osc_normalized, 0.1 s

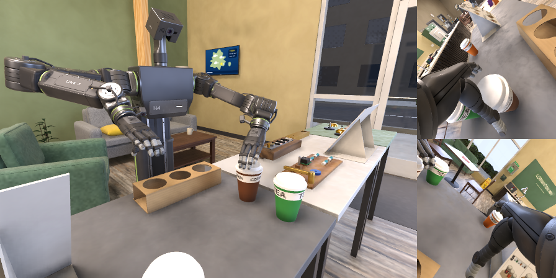R 531 -266 196, 26 4 -97, 95 17 26, 81, tips 13 -31 89, 18 110 90, 3 110 91, -11 111 88, -26 105 70. L 592 55 128, 1 -3 -100, -42 91 -3, 81, tips 13 25 93, 17 -104 94, 4 -108 92, -11 -104 93, -24 -100 76. Base. Camera 1048 -441 387, -78 57 -26, 59 81 0

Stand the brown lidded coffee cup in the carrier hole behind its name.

[0.000, 0.000, 0.000, 0.000, 0.000, 0.000, -1.00, 0.000, 0.000, 0.000, 0.000, 0.000, 0.000, 0.000, 0.000, 0.000, 0.000, 0.000, 0.000, 0.000, 0.000, 0.000, 0.000, -0.002, -0.009, 0.000, 0.000, 0.000, -1.00, 0.000, 0.000, 0.000, 0.000, 0.005, 0.006, 0.000, 0.000, 0.000, 0.000, 0.009, 0.012, 0.005, 0.017, 0.018, 0.000, 0.000, 0.000]
